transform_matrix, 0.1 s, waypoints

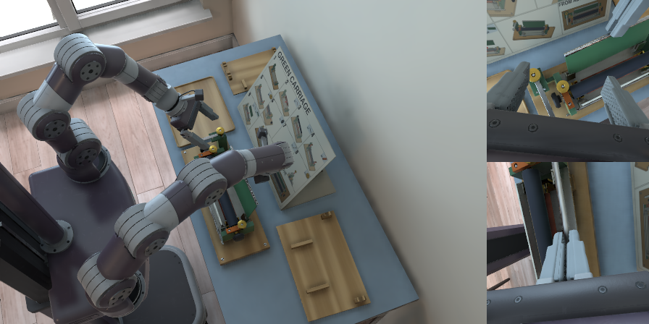R 477 55 146, -31 36 -88, 94 0 -33, 7. L 415 197 208, 53 -34 -77, -54 -84 0, 94. Base. Camera 270 -590 1474, 14 45 -88, 94 -34 -2
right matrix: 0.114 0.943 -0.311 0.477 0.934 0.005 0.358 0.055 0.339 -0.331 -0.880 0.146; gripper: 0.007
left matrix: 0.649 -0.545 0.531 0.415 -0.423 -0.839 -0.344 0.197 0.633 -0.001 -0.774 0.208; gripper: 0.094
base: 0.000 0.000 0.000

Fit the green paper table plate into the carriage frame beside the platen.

right matrix: 0.138 0.942 -0.305 0.475 0.915 -0.003 0.402 0.054 0.378 -0.335 -0.863 0.142; gripper: 0.000
left matrix: 0.649 -0.545 0.531 0.415 -0.422 -0.839 -0.344 0.197 0.633 -0.001 -0.774 0.208
